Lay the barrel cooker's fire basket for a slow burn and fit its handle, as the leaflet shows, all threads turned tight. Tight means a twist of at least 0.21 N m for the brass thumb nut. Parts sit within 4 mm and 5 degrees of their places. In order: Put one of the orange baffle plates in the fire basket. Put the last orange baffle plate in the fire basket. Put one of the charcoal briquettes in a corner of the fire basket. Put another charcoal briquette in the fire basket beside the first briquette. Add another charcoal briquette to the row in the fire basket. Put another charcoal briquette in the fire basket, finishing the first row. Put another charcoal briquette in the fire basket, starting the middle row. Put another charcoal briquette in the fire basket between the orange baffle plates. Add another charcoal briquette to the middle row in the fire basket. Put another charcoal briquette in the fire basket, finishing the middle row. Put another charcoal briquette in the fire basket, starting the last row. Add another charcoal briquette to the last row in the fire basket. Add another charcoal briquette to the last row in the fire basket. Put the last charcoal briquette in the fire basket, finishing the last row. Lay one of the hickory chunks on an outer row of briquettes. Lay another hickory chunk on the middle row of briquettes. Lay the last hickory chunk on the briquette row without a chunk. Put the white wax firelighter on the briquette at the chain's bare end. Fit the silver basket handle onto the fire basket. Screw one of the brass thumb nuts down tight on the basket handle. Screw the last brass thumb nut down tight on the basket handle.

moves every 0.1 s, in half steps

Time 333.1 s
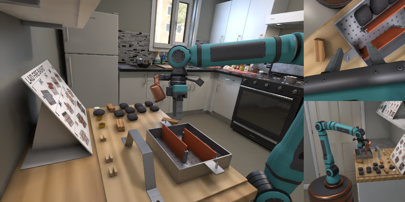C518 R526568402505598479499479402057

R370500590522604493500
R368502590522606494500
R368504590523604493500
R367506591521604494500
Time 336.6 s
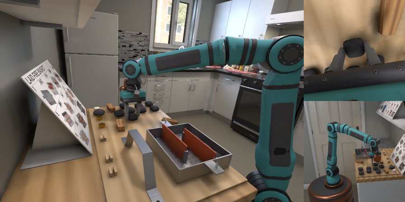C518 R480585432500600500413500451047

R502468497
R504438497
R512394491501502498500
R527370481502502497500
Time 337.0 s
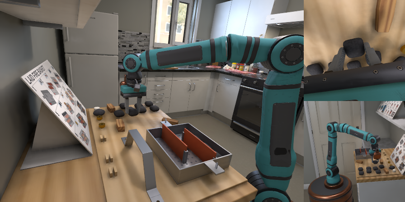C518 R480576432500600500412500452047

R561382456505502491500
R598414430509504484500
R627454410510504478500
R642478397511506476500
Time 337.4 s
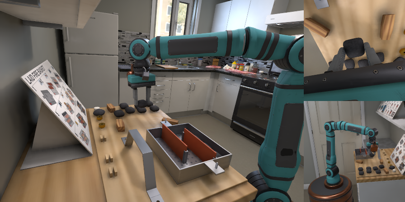C518 R491564424506600504412507453047

R648494395511506474500
R650500394511506474500
R651500393513506475500
R649502396513506475500
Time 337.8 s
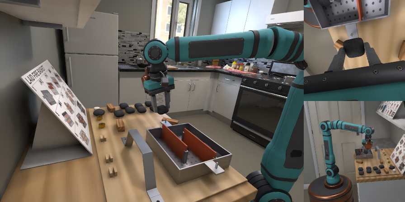C518 R516563406520597510412522457047

R630504408511504478500
R606508427507504481500
R569508453
hold
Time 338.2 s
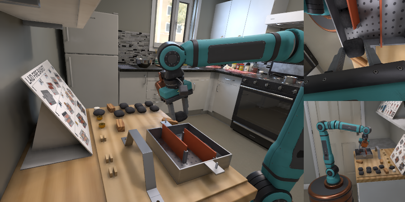C518 R531564396528595514414532460047

hold
R506500496
hold
hold
R508518502
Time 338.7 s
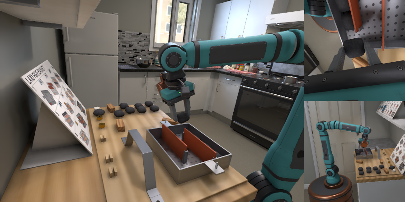C518 R532564395529595514414532460047

R515538505
R524566511
R529580513
R529582513
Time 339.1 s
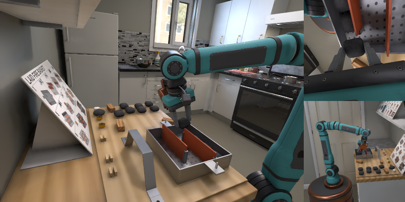C518 R534572396530595513414533460047

R525574512
R518554508
R513534506
hold
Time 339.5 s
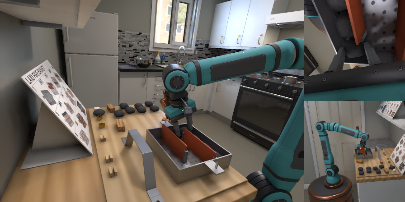C518 R537582398530595513414533460047

R504506500502498501503
hold
hold
R502498501500500500500
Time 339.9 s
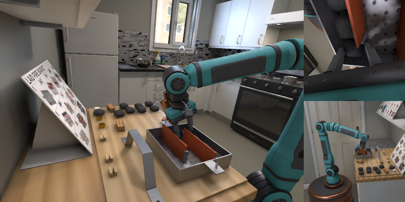C518 R538583398529595514415533460050

hold
hold
hold
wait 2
R494470495
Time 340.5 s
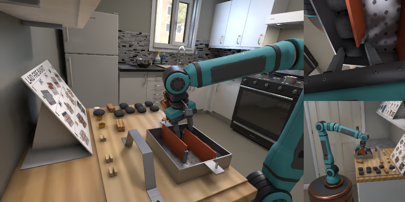C518 R538583398530594514414533460050

R483440494
R468408503499500502500
R459396523498498504507
R448416568496496509500
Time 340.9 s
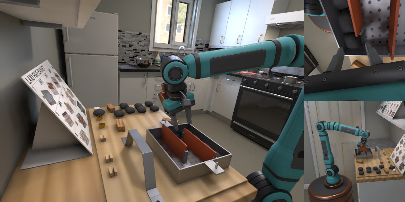C518 R535575397529595514414532460052

R444448615491494514500
R441476651490494517500
R439492671490494520500
R440498678489494521500
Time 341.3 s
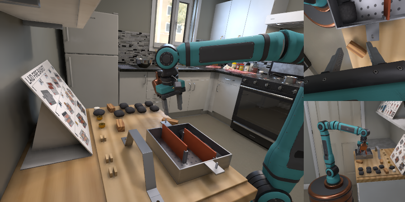C518 R525566416522597509413523456057

R440500680491492522500
R440500681491492522500
R440502681492492523500
R440514677492492523500
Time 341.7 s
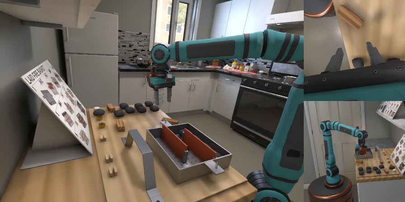C518 R515567442511599504413511451057

R446532667493494521500
R459558629493494517500
R473574586
R487562546
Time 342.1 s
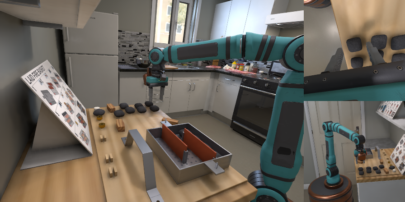C518 R508573464502600500414501448057

R496540519
R500516507
hold
hold
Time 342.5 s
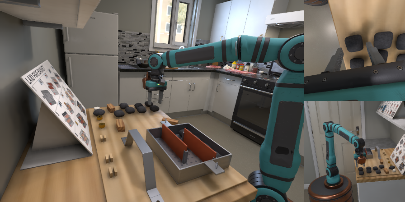C518 R507578467500600500415500448057

hold
R501520498502500501500
R501540498502502501497
R501544498
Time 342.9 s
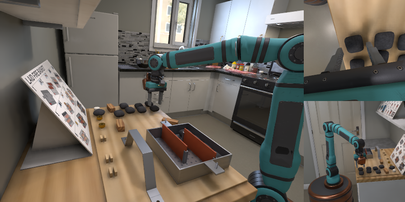C518 R507581467500600500414500448054

R503532499
R503516499
hold
hold
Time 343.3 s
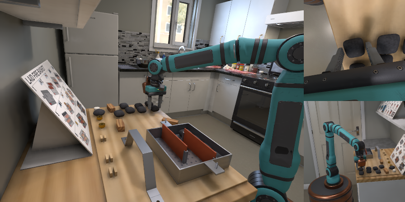C518 R507585467500600500414500449054

R501498498499500502497
R501496498499500502496
R503496499500500500497
hold
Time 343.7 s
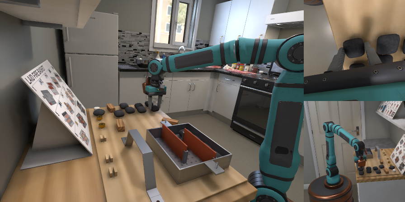C518 R507585467500600500414500449049

R503498499500500500497
hold
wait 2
R501470498
R502440497502498501500
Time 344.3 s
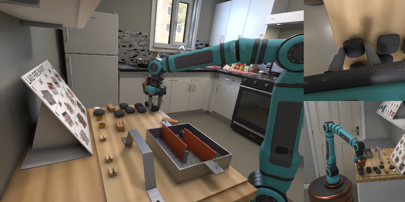C518 R507585467500600500414500449047

R504396489503494499500
R510372471504486500500
R520382435508468498500
R531412394514448497500
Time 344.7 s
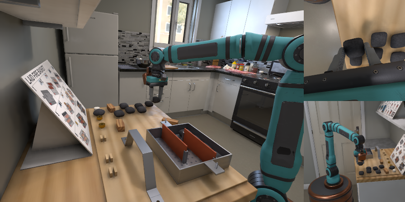C518 R508569464500600502417501444047

R541450361519432493500
R544476344521422493500
R546492337521418492500
R547498335522416492500
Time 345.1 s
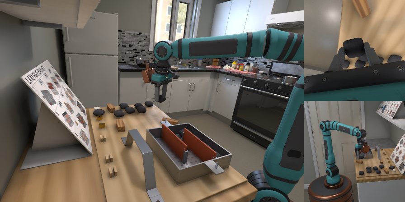C518 R513563442501599512443510418047

R546500332521416492500
R545500332521416493500
R544500333521416493500
R543500331521416492500
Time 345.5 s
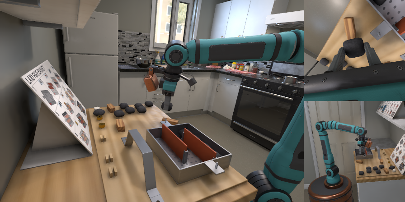C518 R520563417497597524484523404047

R542502332521416492500
R540502335520418493500
R535504358516430495500
R529508385513444496500
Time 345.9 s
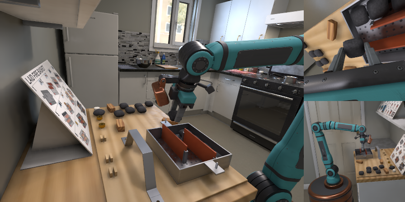C518 R525564393488594532525534409047

R521508425507464496500
hold
hold
R502500495
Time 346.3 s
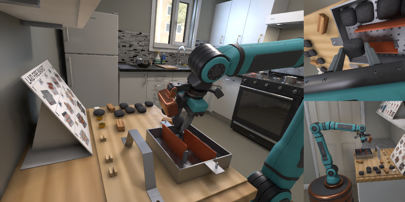C518 R528565384485593533539537416047

hold
hold
R499516506497500501500
R495538515
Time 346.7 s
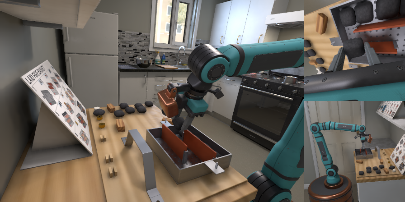C518 R528565384485593533539536415047

R491564524
R487580529
R487582529
R487572527
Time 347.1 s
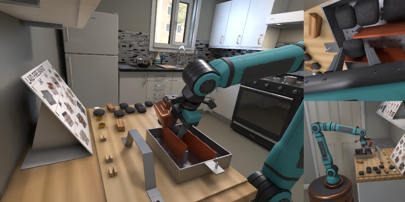C518 R526576387485594532539535415047

R493552521
R496530514
R499514506
R501504503500500500503
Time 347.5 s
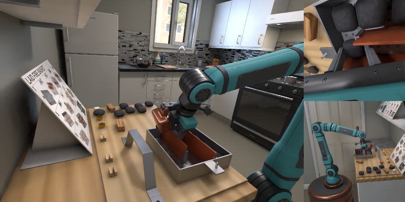C518 R525583390485594532539535415049

hold
R502500501
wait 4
R502498501
hold
hold
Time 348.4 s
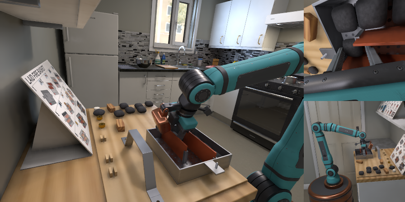C518 R525583390485594532539535415050

R506470492
R510440483
R507402479499498502500
R495386487496498500507
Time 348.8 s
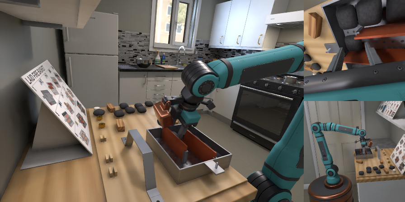C518 R525575388485594532540535415051

R459406521493496497500
R418442561488494492500
R385476594485494491500
R367492614481492489500
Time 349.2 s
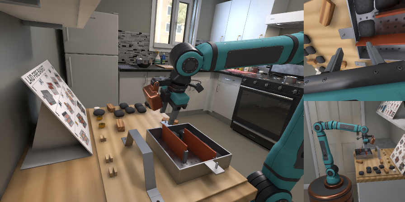C518 R514565396487596525543528414057

R364496620480492490500
R362498623480492490500
R362500622482492491500
R362500621482492491500
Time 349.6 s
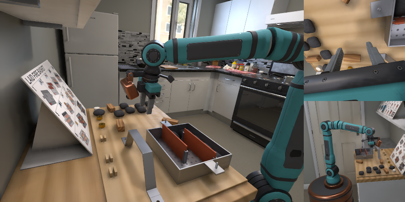C518 R493565413492599515548516414057

R363500621482492490500
R363502621483492490500
R368520618483492490500
R376540608484492491500
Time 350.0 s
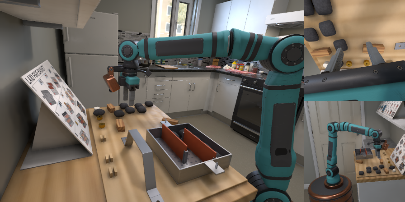C518 R472566431497600505552505415057

R406566581488494493500
R440580552
R472564525
R490538508
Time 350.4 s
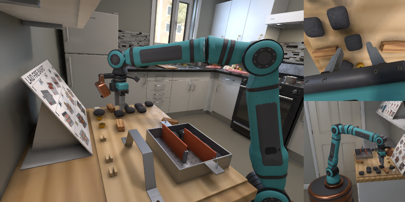C518 R462577440500600500554500416057

R498514503499500502500
hold
hold
hold
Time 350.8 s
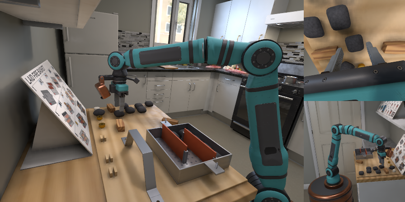C518 R462578440500600500554500416057

hold
hold
R502496497
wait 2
R503518495
R503538495501500498497
R503542495
R502532497
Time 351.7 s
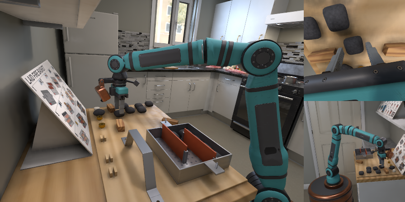C518 R462583440500600500554500416054

hold
hold
hold
R503498499500500500497
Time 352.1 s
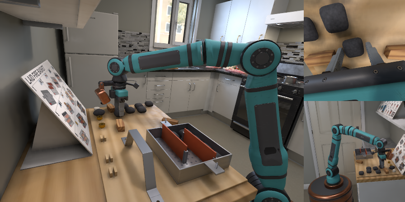C518 R462585440501600500554500416054

R503498499500500500496
R503498499500500500497
hold
R501498498500500500497
hold
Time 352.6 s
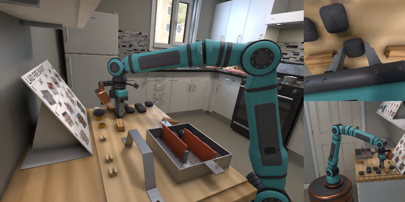C518 R462585440501600500554500416047

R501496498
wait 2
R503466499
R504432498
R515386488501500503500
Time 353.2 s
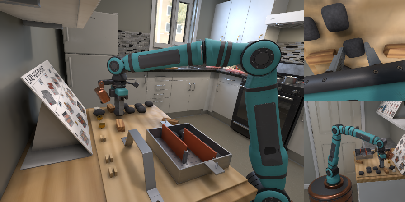C518 R462582440501600500554500416047

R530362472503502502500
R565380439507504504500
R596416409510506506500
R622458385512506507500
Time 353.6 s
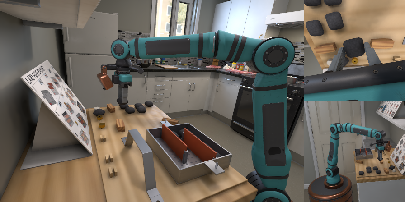C518 R467566435499600502553502415047

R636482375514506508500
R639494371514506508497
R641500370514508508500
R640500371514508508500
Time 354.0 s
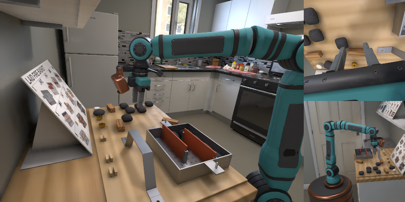C518 R486563417495599509550510414042

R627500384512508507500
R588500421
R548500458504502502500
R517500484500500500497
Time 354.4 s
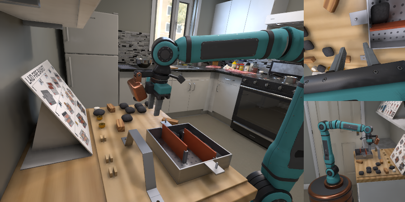C518 R504563400492598516546518413042

hold
hold
R480502521496498498500
R453508545491498495518
